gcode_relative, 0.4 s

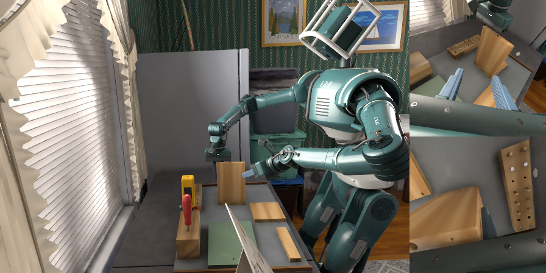R 501 -100 879, 0 1 -100, 100 -10 0, 15. L 390 100 961, 49 -71 -50, -82 -57 0, 53. Base. Camera 555 1122 1351, 0 -97 -23, -100 1 -4

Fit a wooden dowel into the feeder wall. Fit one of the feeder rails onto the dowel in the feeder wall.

T1 G91 G1 X-0.7 Y0.4 Z-8.5 A0.0 B0.0 C0.0 S0.1
